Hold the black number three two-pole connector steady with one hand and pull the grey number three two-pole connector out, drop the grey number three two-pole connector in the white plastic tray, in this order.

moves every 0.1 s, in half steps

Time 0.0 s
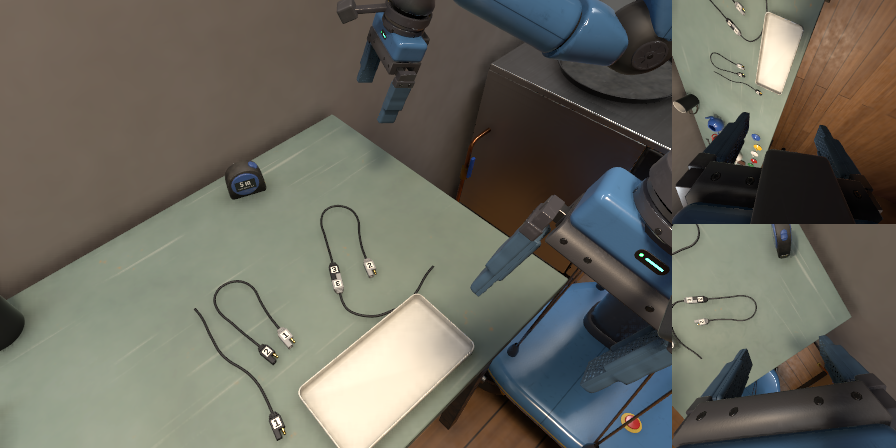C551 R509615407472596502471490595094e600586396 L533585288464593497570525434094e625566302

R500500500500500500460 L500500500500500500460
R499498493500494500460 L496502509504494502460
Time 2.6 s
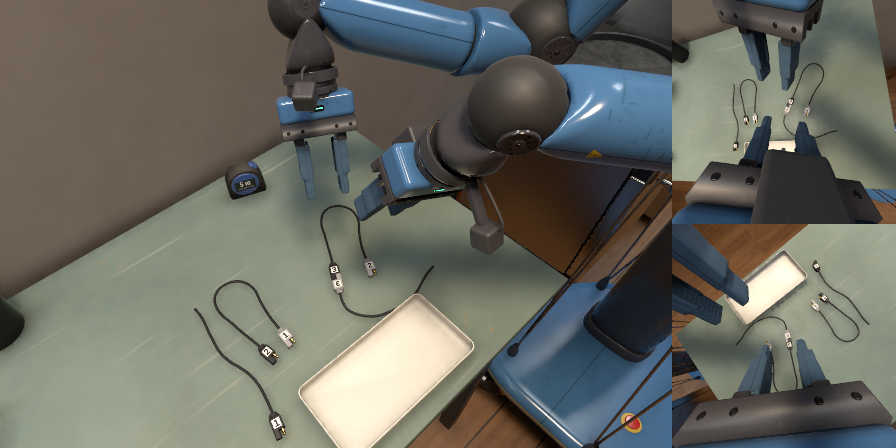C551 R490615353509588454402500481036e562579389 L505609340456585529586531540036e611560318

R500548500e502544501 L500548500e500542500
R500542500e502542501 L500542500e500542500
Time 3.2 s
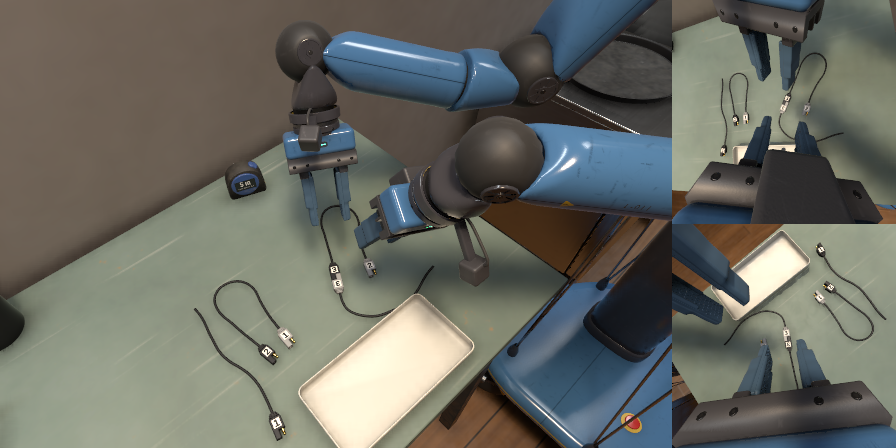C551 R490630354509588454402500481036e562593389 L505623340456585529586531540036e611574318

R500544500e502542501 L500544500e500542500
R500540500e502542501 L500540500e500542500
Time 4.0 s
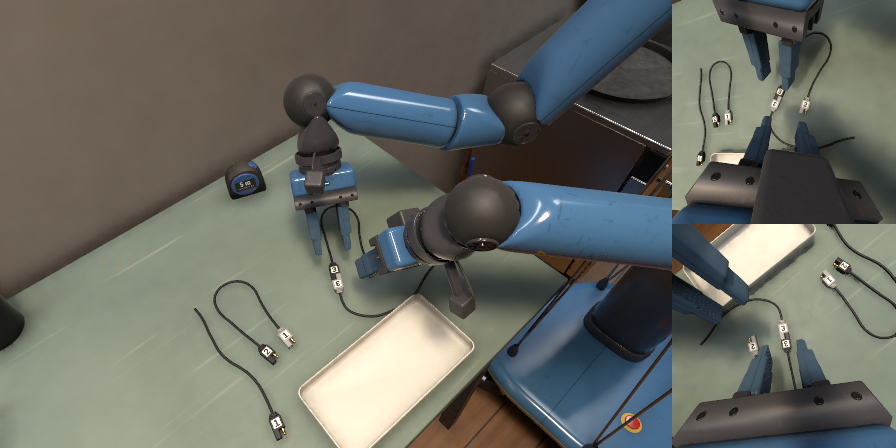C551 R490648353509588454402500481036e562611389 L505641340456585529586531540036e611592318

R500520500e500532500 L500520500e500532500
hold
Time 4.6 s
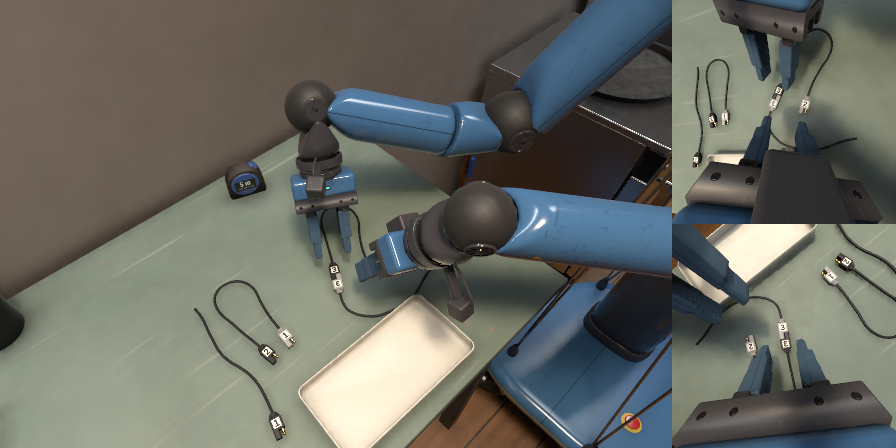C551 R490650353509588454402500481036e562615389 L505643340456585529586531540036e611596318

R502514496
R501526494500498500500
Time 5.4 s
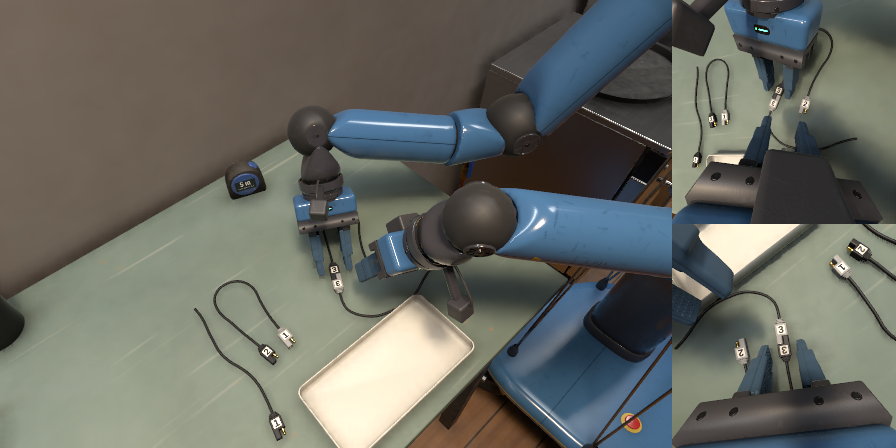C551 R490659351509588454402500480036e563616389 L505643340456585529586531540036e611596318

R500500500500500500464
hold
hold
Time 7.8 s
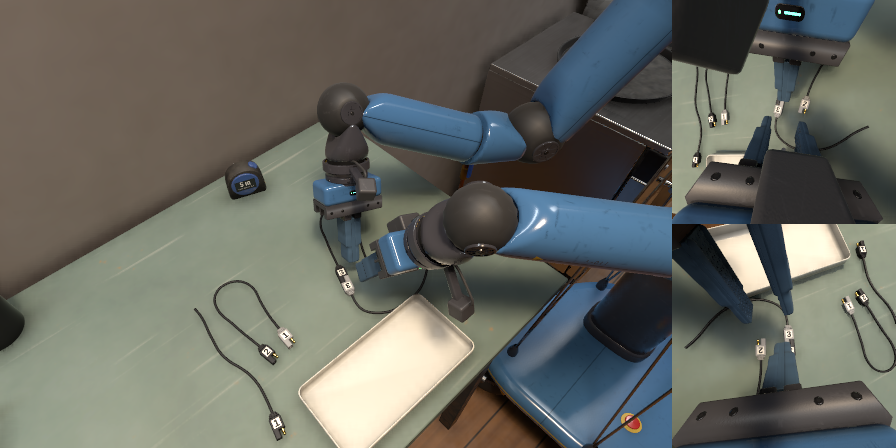C551 R496650350504588453411482459002e570620389 L505643340456585529586531540036e611596318

R478506505510506469500
R487504505507504479500
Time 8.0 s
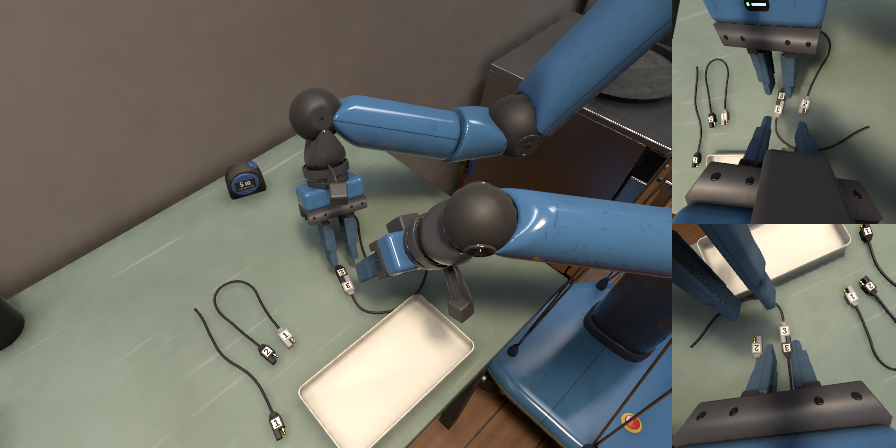C551 R493651351514588456408495461030e562615388 L505643340456585529586531540036e611596318

R495500502
R500498500501500498500
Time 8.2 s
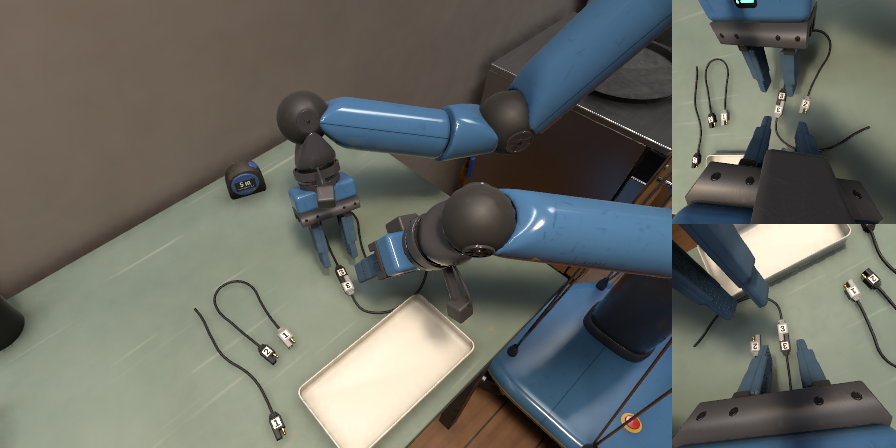C551 R492651351518588457408500461036e560614388 L505643340456585529586531540036e611596318

hold
hold
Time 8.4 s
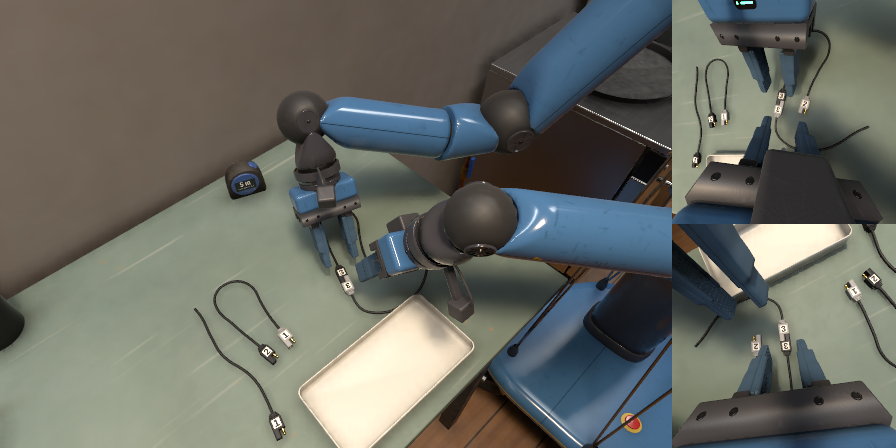C551 R493651351518588457408500461036e560614388 L505643340456585529586531540036e611596318

R498510499500502500495
R499520497500504500500
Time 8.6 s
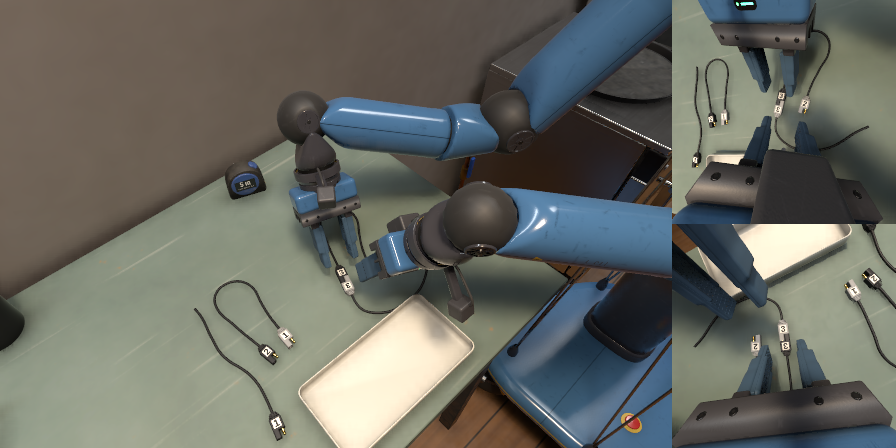C551 R493652351518588457408500462036e560614388 L505643340456585529586531540036e611596318

R502526495500504500500
R502528495500504500500
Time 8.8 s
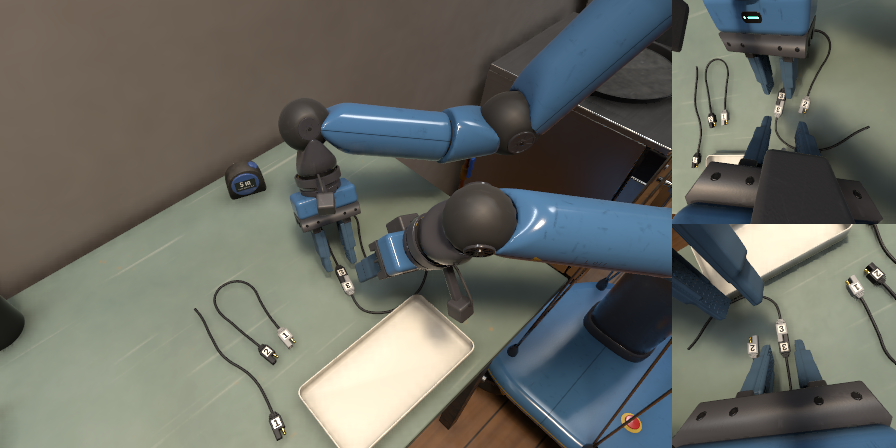C551 R493655350517588456407500463031e561614388 L505643340456585529586531540036e611596318

R502522496
R502514496
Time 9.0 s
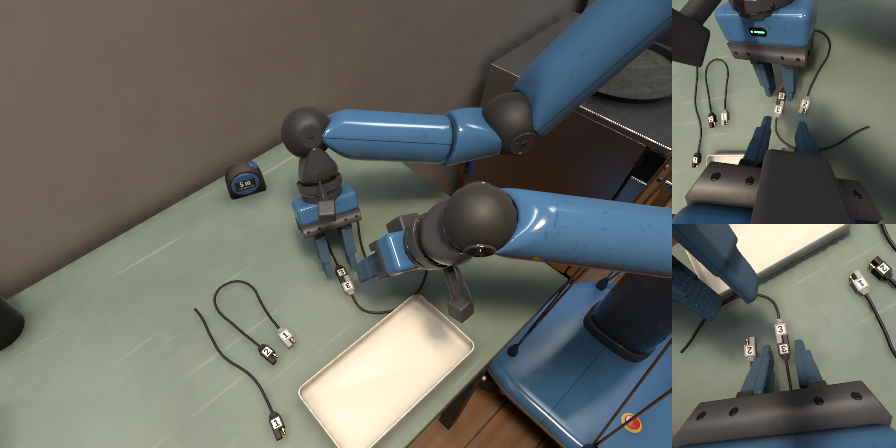C551 R493657350517588456407500464031e561615387 L505643340456585529586531540036e611596318

hold
R500502500
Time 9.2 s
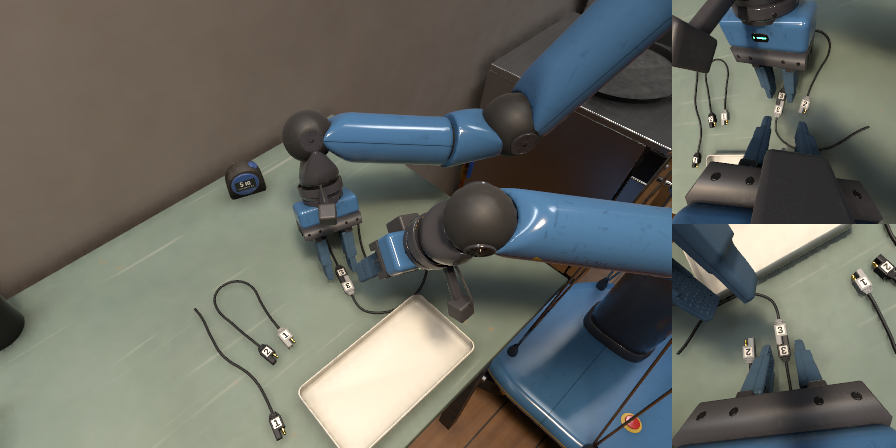C551 R493658350517588456407500464031e561615387 L505643340456585529586531540036e611596318

R500500500500500500469
hold
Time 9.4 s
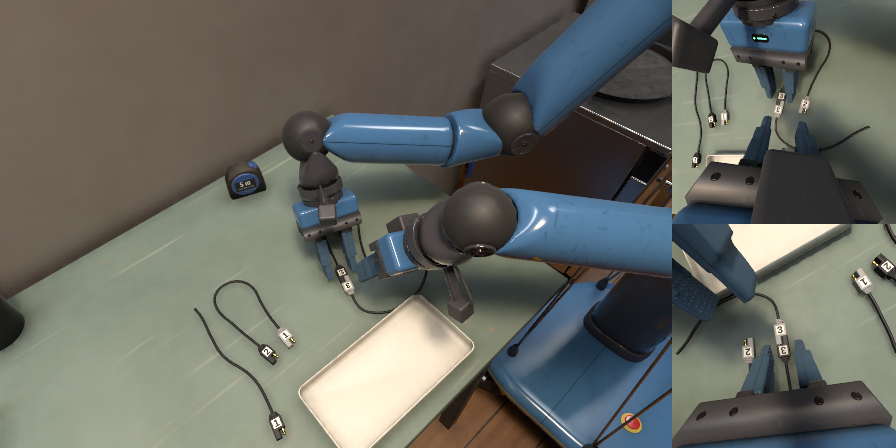C551 R493659350517588456407500464031e561615387 L505643340456585529586531540036e611596318

hold
hold
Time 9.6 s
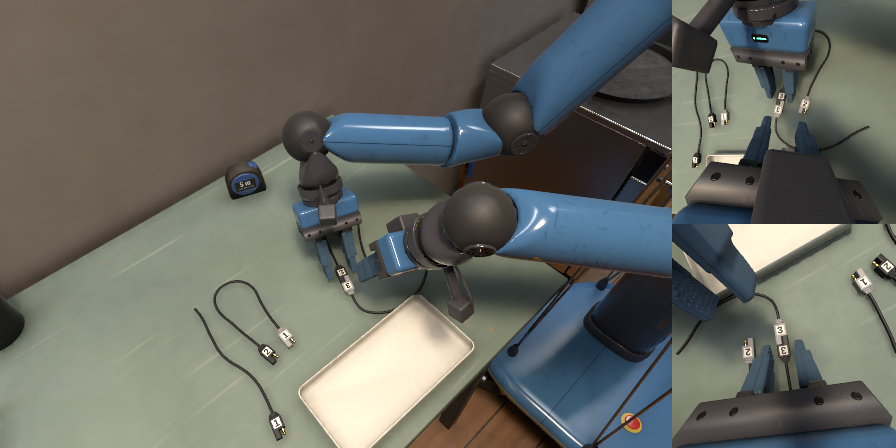C551 R493659350517588456407500464027e561615387 L505643340456585529586531540036e611596318

hold
hold
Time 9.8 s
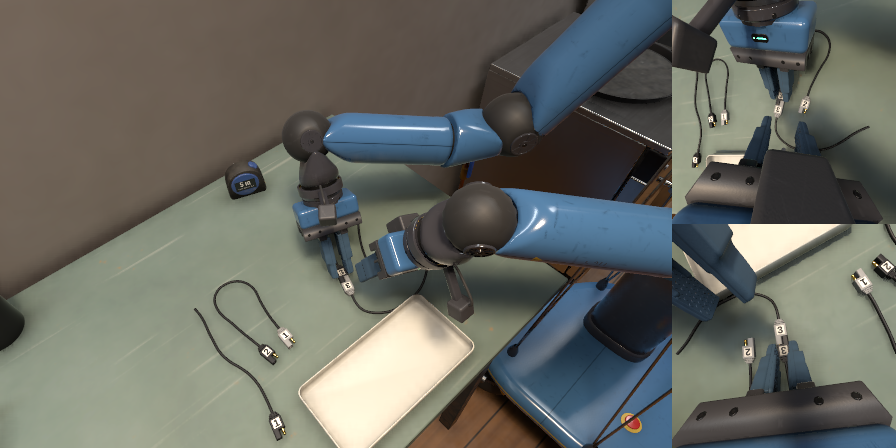C551 R493659350517588456407500464015e561615387 L505643340456585529586531540036e611596318

R500498500
R502492501499500502500 L501500498
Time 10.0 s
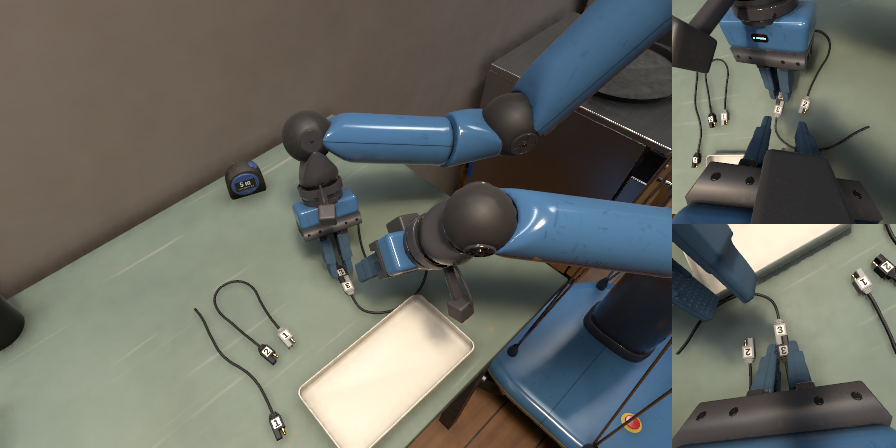C551 R493658350517588456407500464015e561615387 L505643340456585529586531540036e611596318

R503484499498498504500 L501502498500498500500
R509478500497496512500 L502504496
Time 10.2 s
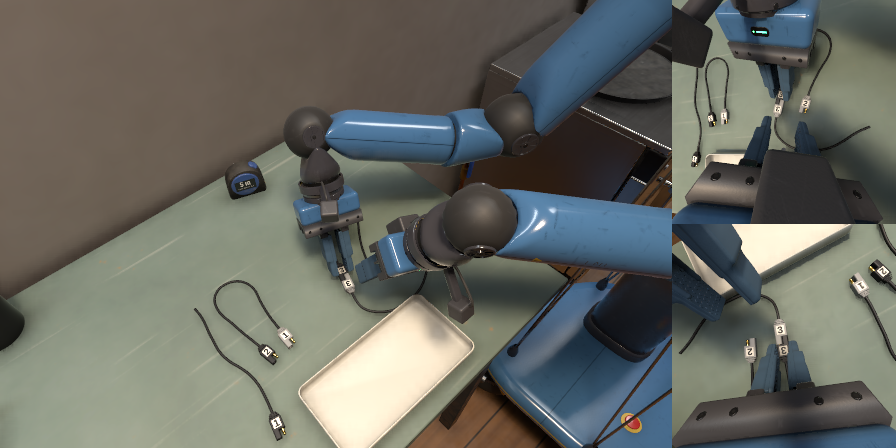C551 R493656350515588456407497463015e562615387 L505643340456585529586531541036e611597318

R516472499493492521500 L502506496501498498500
R521474497492490527500 L502508495501496498500
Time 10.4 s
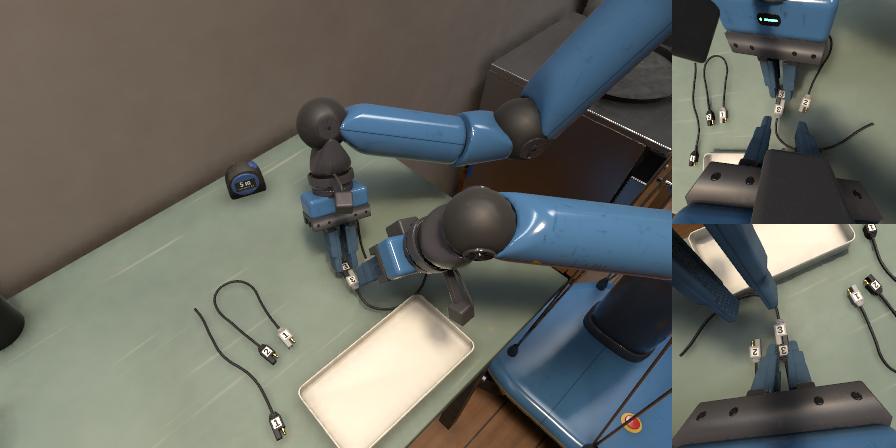C551 R495653349508588453409488460015e566618388 L505644340456585529586530542036e611597317

R524476496490490531500 L502506495499496497500
R520482496493492525500 L502506495
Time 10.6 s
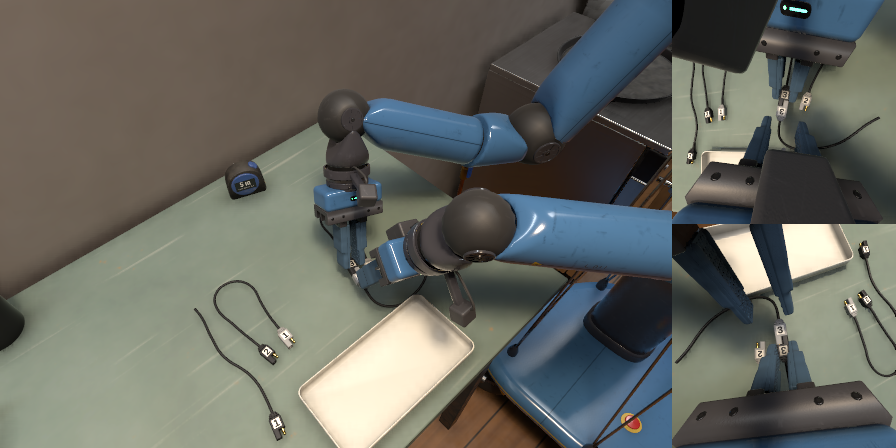C551 R498651349500587451413476458015e572621389 L506645339457586528585529543036e611596317

R512488497494494517500 L501502498500498500500
R505494498
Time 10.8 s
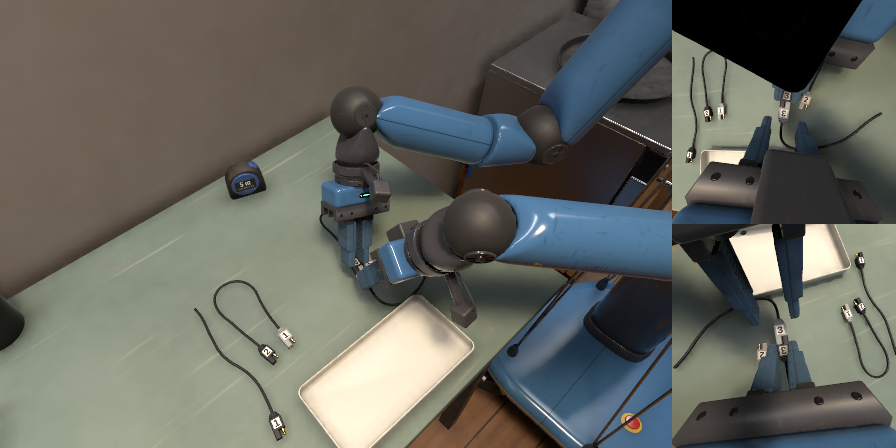C551 R499650349496586449415471456015e576623390 L506645339456586528585529544036e611597317

hold
hold
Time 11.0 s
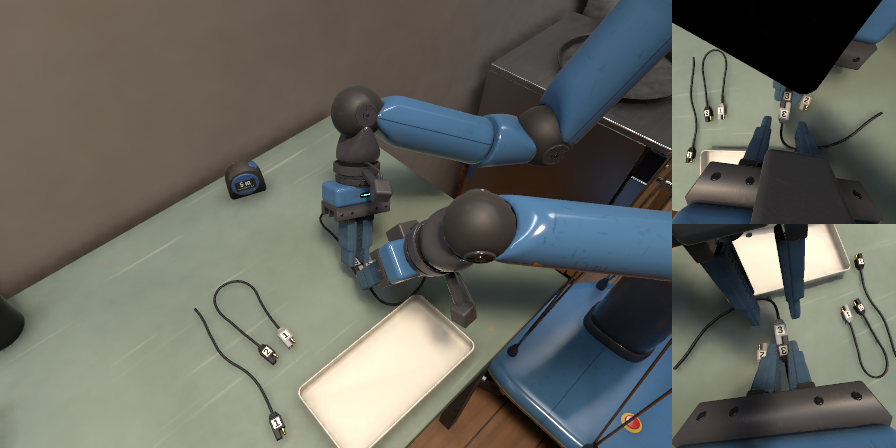C551 R499650349496586449415471456015e576623390 L506645339456586528585529544036e611597317

L497504501
L494510504
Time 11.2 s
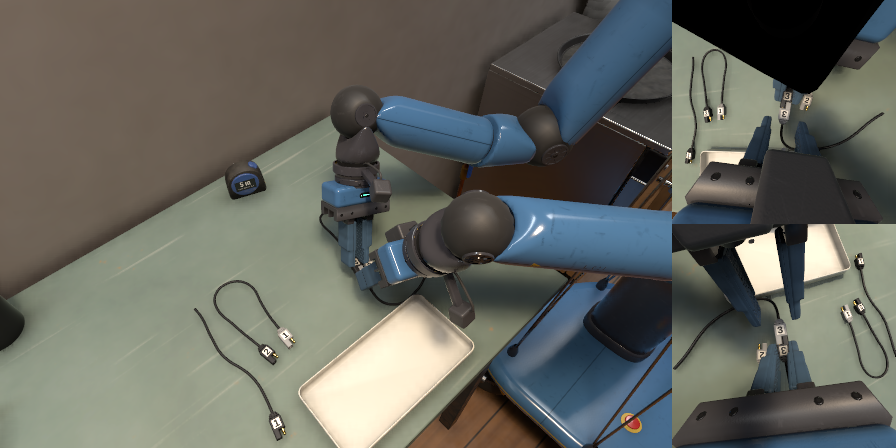C551 R499650349496586449415471456015e576623390 L505646339456586528585530544036e611596317

L490516508
L486520511
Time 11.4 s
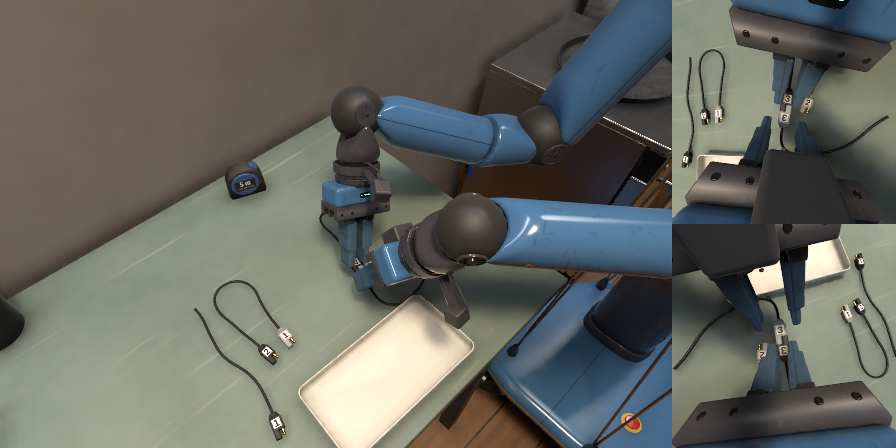C551 R499650349496586449415471456015e576623390 L504648340456586528585529544036e610595318

L489518510
L493514506
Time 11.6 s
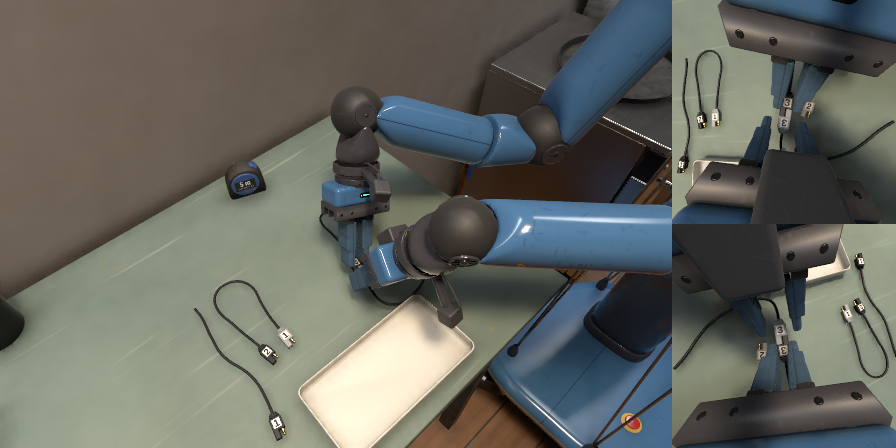C551 R499650349496586449415471456015e576623390 L502650341456586528585529544036e608592318

hold
hold
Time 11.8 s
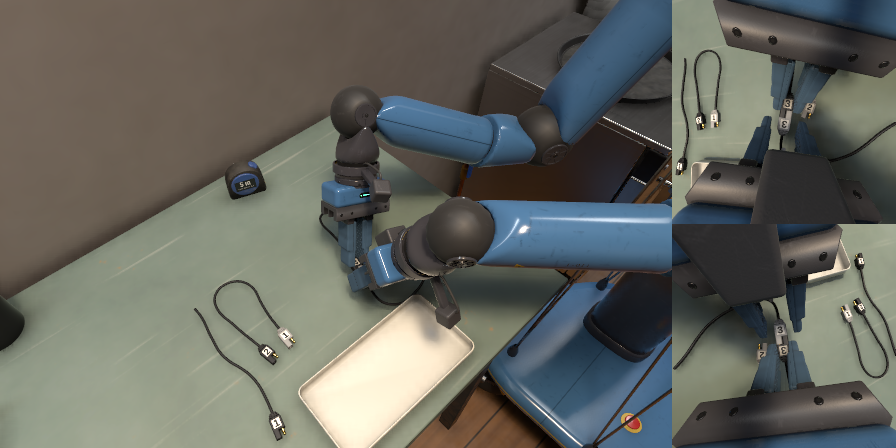C551 R499650349496586449415471456015e576623390 L502651341456586528585529544036e607591319

hold
L500500500500500500464
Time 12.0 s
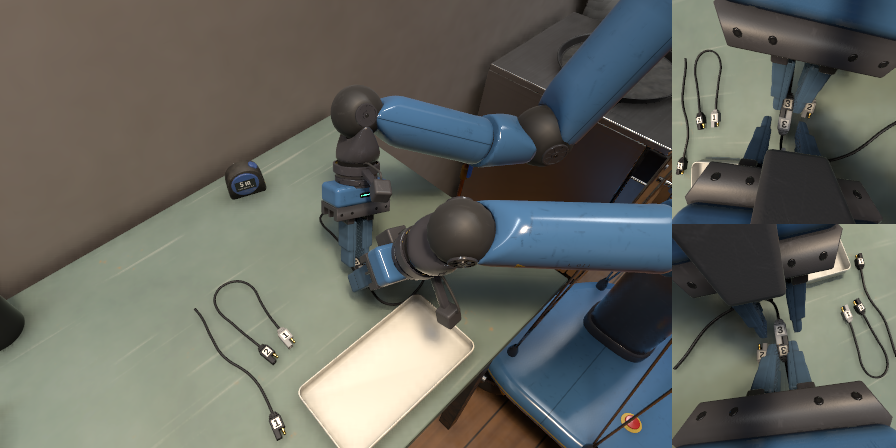C551 R499650349496586449415471456015e576623390 L502651341456586528585529544036e607591319

hold
hold
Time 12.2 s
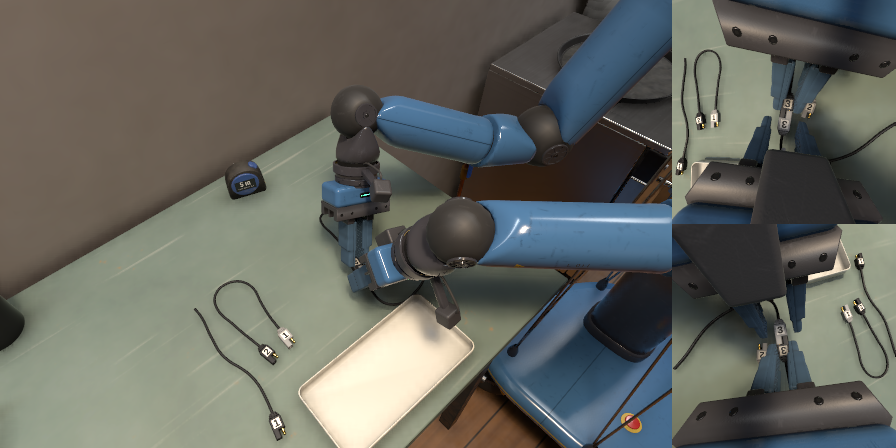C551 R499650349496586449415471456015e576623390 L502651341456586528585529544036e607591319

hold
L502498501
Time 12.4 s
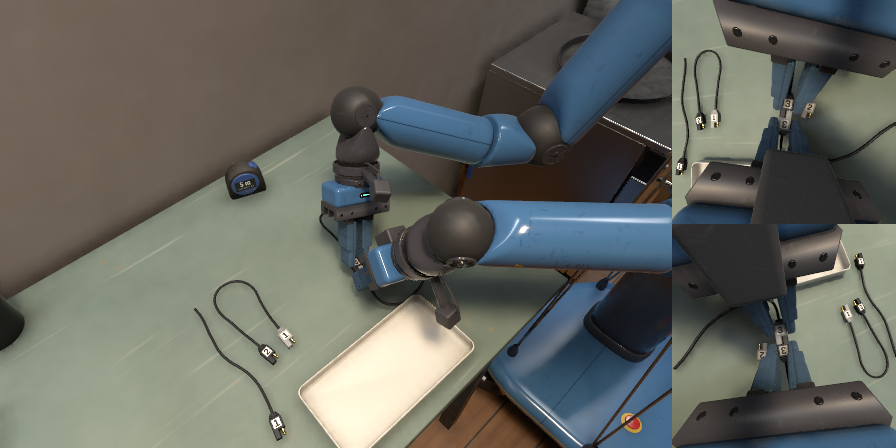C551 R499650349496586449415471456015e576623390 L502651341456586528585529544016e607591319

hold
hold
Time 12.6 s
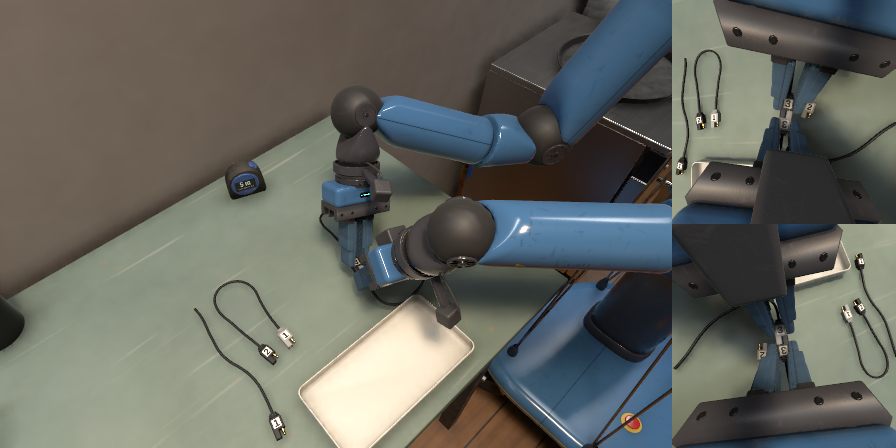C551 R499650349496586449415471456015e576623390 L502651341456586527585529544015e607591319

L502500495
L506500487
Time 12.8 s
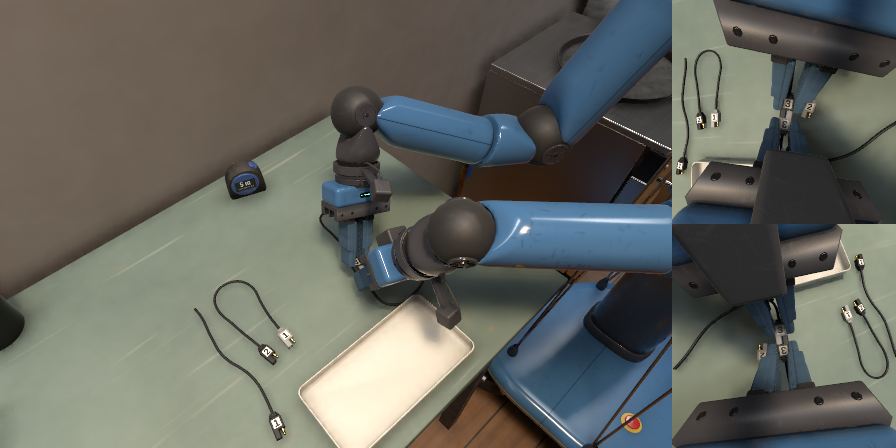C551 R499650348497586449415471456015e576623390 L502651341456585528585530544015e607592319

L511500481
R498500504 L513500475
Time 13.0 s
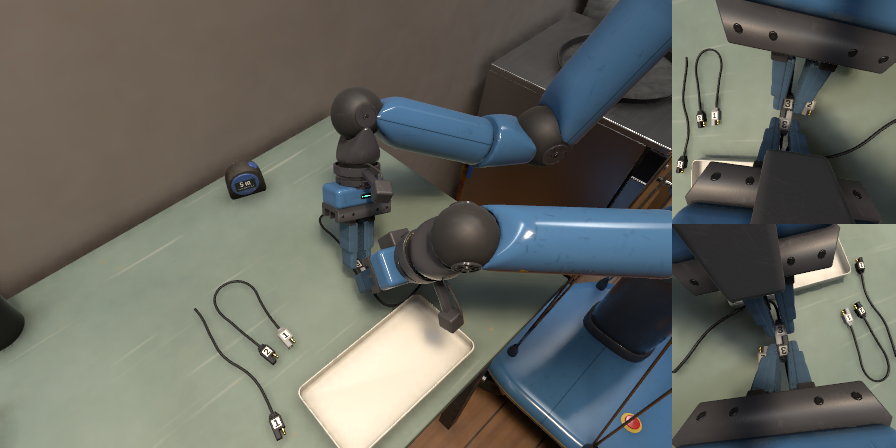C551 R500650347498585448415471456015e576623390 L503651340456585528585530544015e608593318

L516500470
L518500466
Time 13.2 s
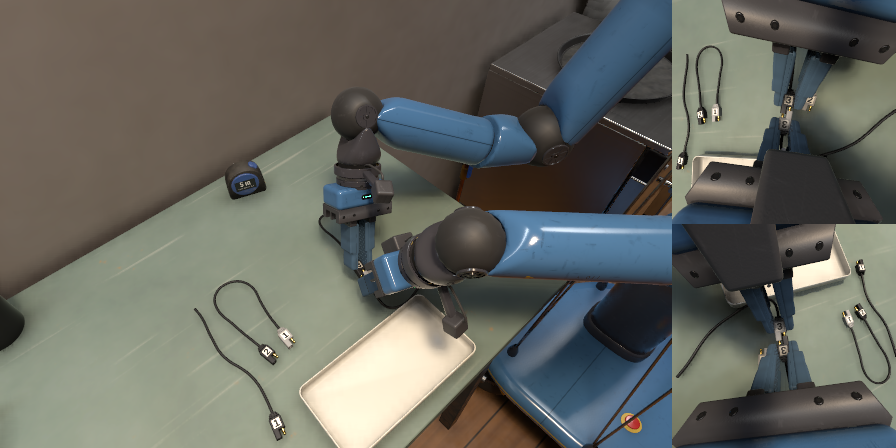C551 R499650348497585448415471456015e576623390 L504651337456585528585530544015e610595317

L517496468
L509490484
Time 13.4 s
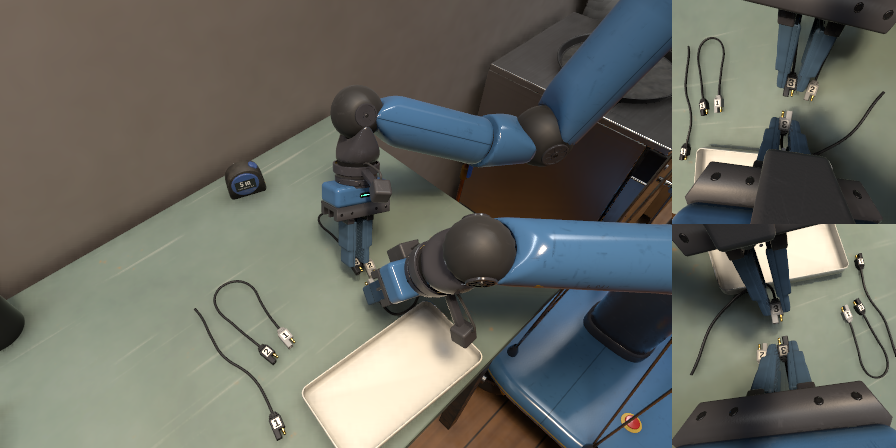C551 R499650349496586449415471457015e576623390 L506650334456586528585530544015e612597315

L506496492
hold
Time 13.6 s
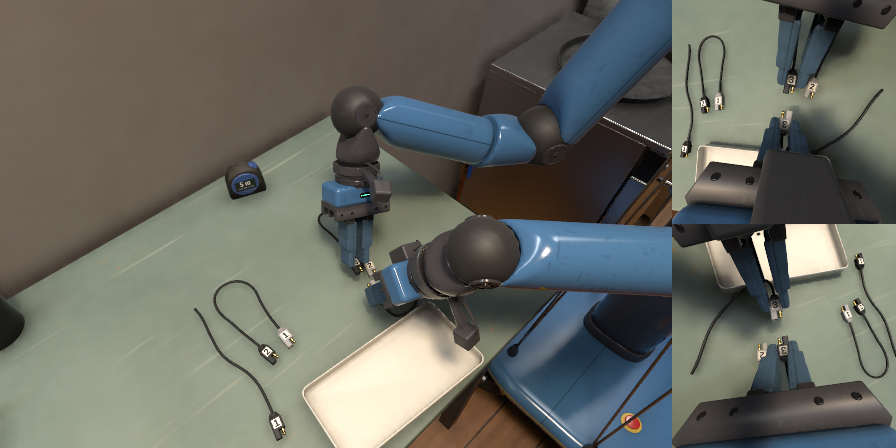C551 R499650349496586449415471456015e576623390 L507650333456586528585529544015e612598315

hold
hold
R497502501502504496500 L500488500
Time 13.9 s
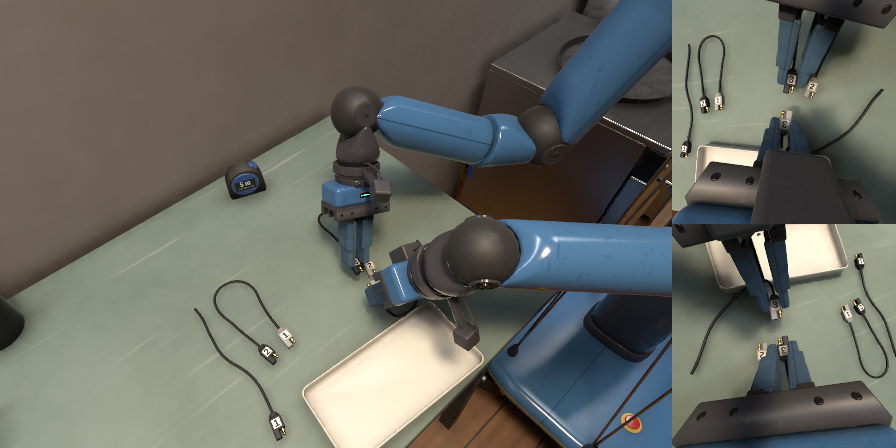C551 R499650349496586449415471456015e576623390 L506650333456586528585529544015e612598315

R490508502502508490500 L501474498
R482512505504514482500 L501458494498500499500
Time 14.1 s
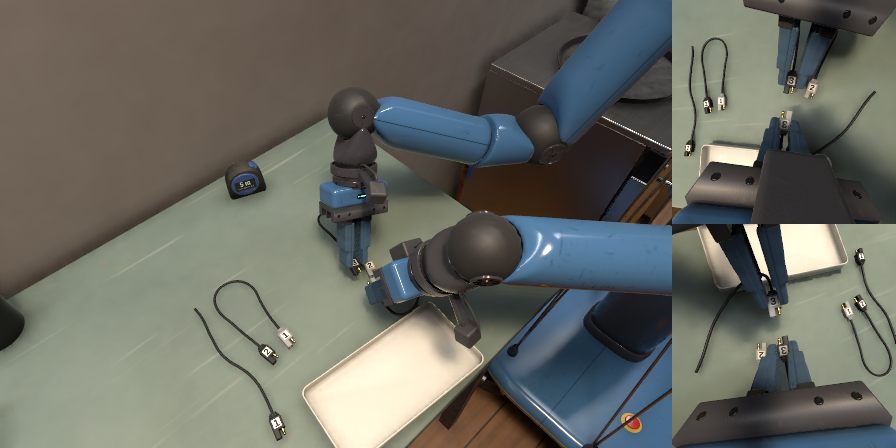C551 R498651349498587450413474459015e575622389 L507647333456586528585530544015e612598315

R476516509504520477500 L498448486498498499500
R472518509504524476500 L497450468496498498500
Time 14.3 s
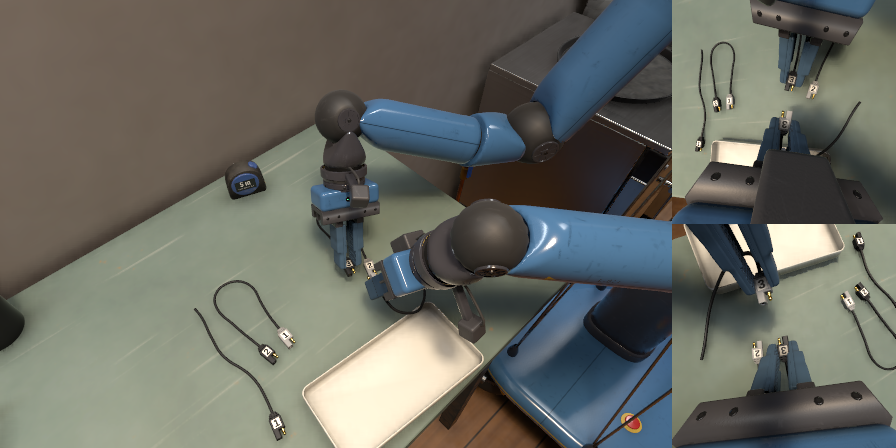C551 R495653350502587451408483465015e571620389 L506642332456586527585530544015e612598314

R474518508505524474500 L497462448494498499500
R480518506505518480500 L496484432492496499500
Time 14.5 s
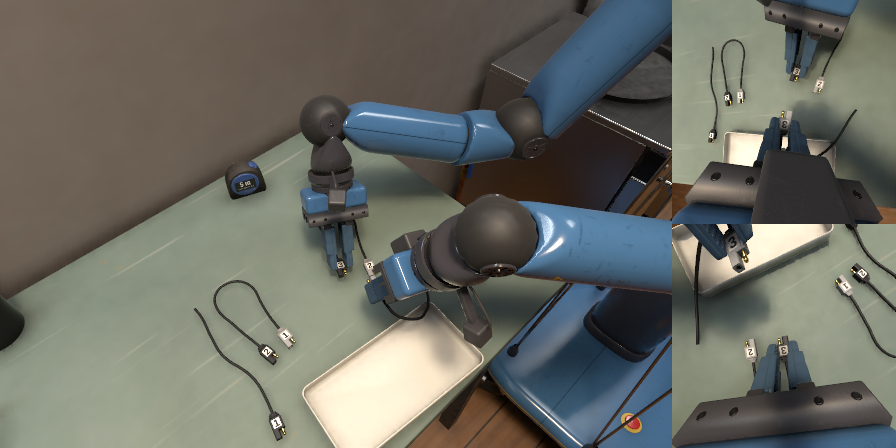C551 R492655351507588453404493474015e566618389 L506637326456587524585530544015e611597312

R487518505506512487500 L495506423492494499500
R495514502503506493500 L497528424492496499500
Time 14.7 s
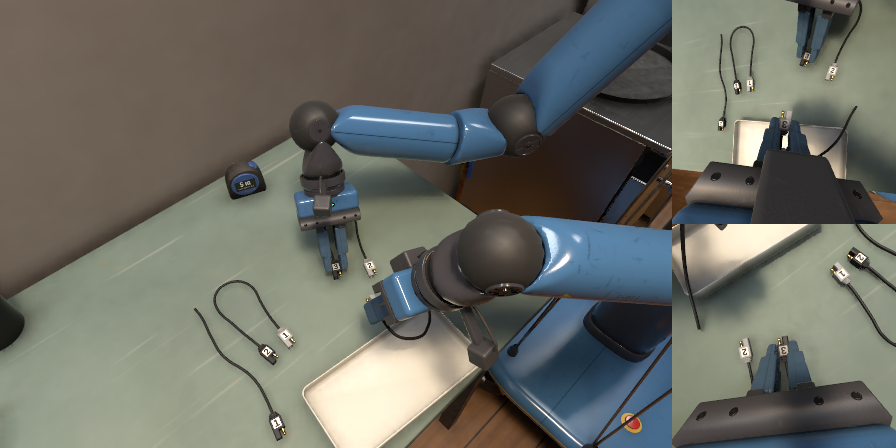C551 R490657351509588454402499478015e563616389 L505638318457588521584531545015e610596309

R498508499 L497542428491496500500
R500504500 L497546444493496501500
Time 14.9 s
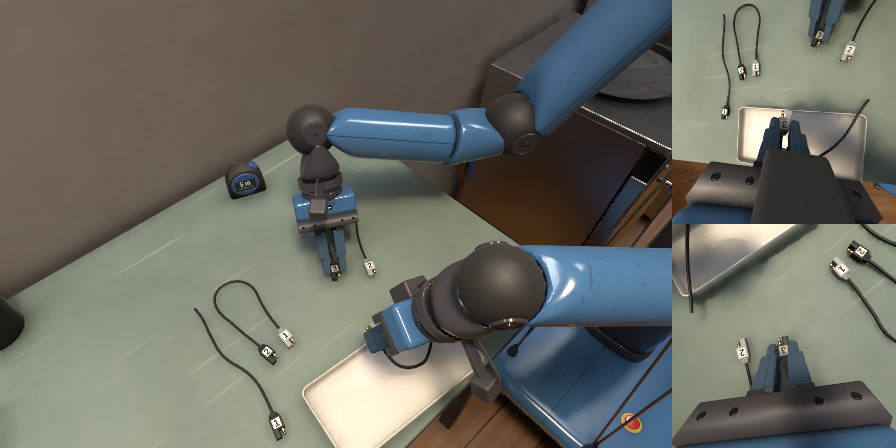C551 R490658351510588454402500479015e563616389 L505643310457588517583532545015e610595307

L498546462496498500500
L500544476496498498500
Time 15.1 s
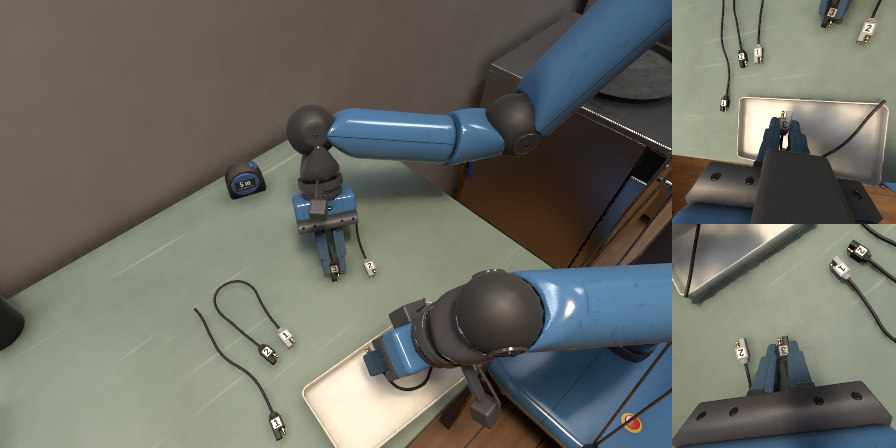C551 R490658351510588454402500479015e563616389 L505648305456589516583533545015e610595305

R500500500 L501540487
L501530494
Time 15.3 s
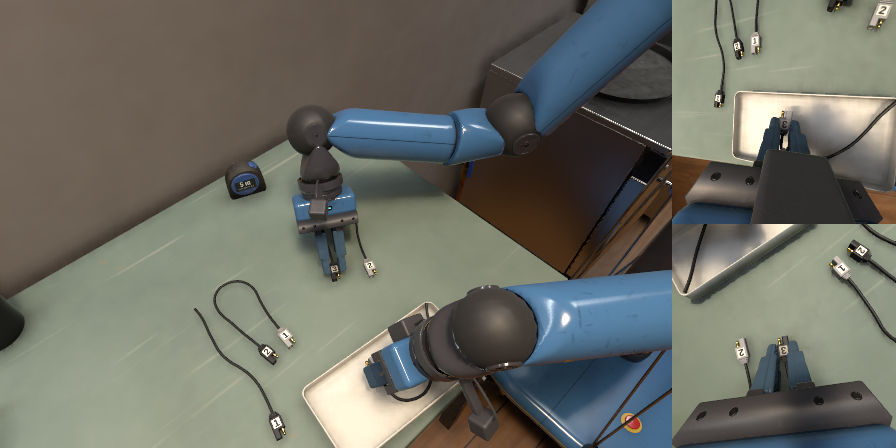C551 R490658351510588454402500479015e563616389 L505653304457589515583533545015e609594304

R500500500500500500515 L500520496499500502514
R502498501500500500514
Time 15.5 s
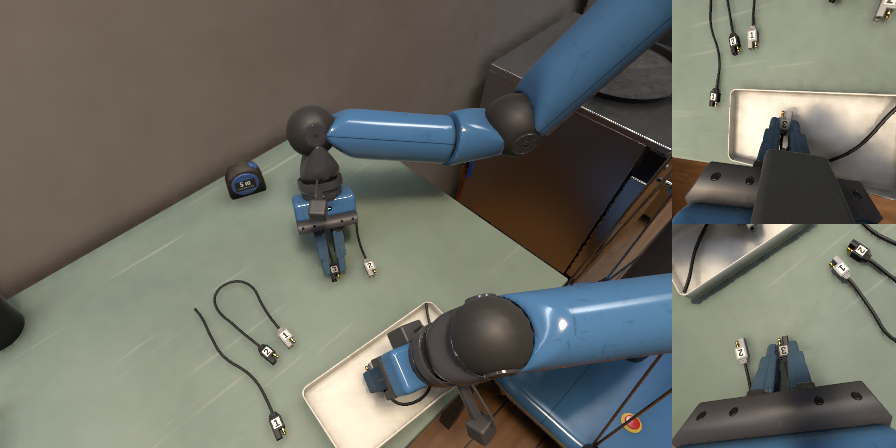C551 R490658351510588454402500479015e563616389 L505655303456589514583533545015e609594304

R502498501
hold
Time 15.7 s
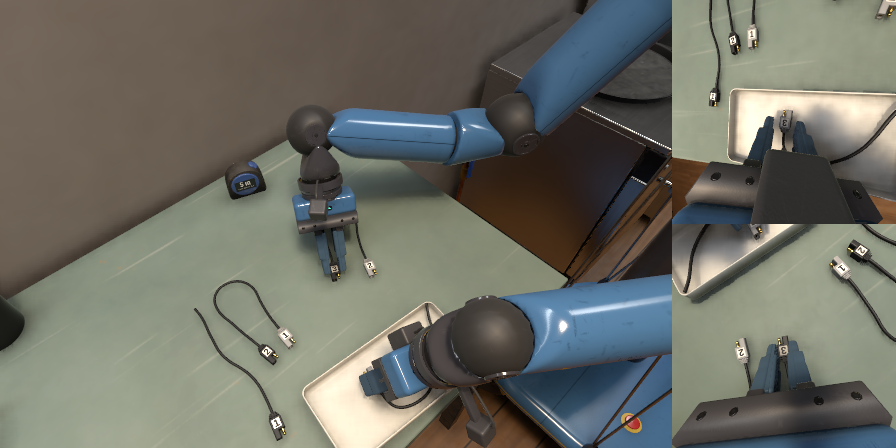C551 R490658351510588454402500479021e563616389 L505655303456589514583533545029e609594304

hold
hold
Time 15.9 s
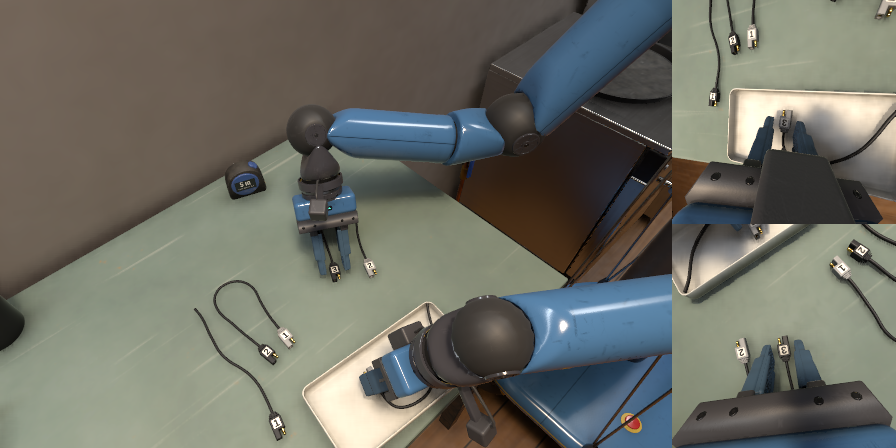C551 R490658351510588454402500479029e563616389 L505655303456589514583533545029e609594304

hold
hold
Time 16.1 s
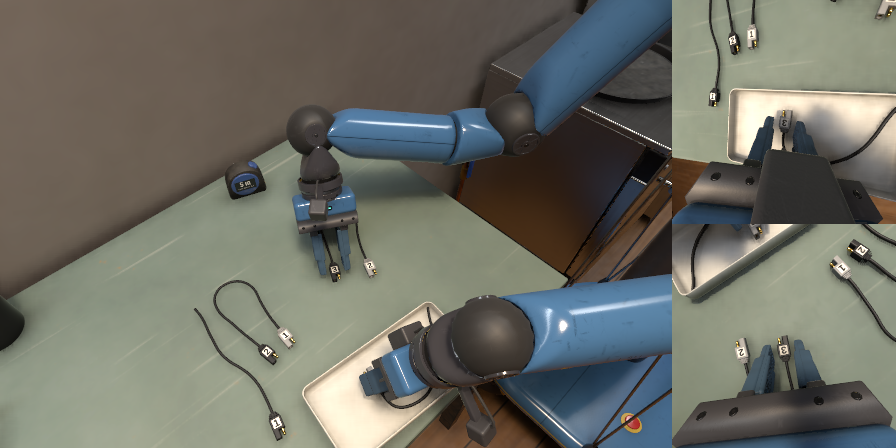C551 R490658351510588454402500479029e563616389 L505655303456589514583533545029e609594304

R500490500 L503490499
R499476502499500502540 L503478499500500500540
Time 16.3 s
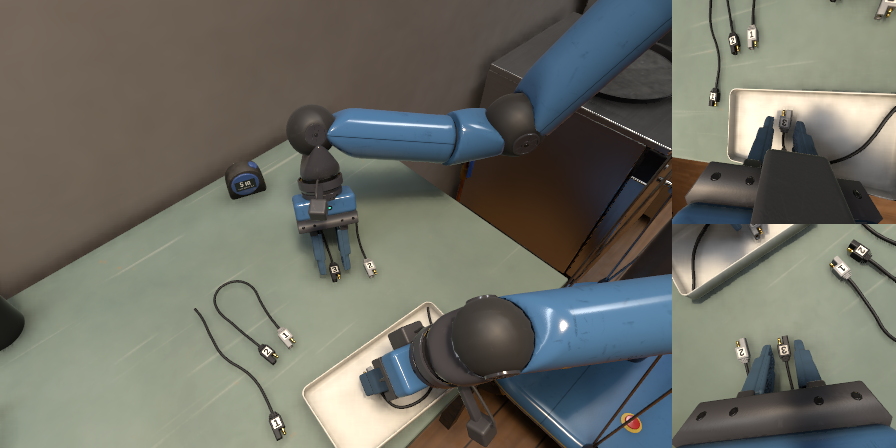C551 R490658351510588454402500479029e563616389 L505654303456589514583533545029e610594304

R499460506502502505540 L506458496498500499540
R498450510505502509540 L511440496496498500540
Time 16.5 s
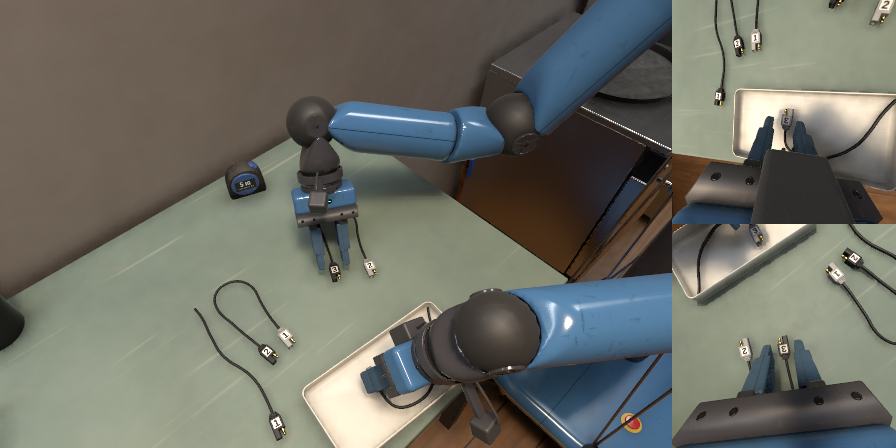C551 R490653352508589455402498480029e563616389 L505650303457589514583533545029e610595304

R494446513510504518540 L516424494491498500540
R492444518513506524540 L519420493489498499540
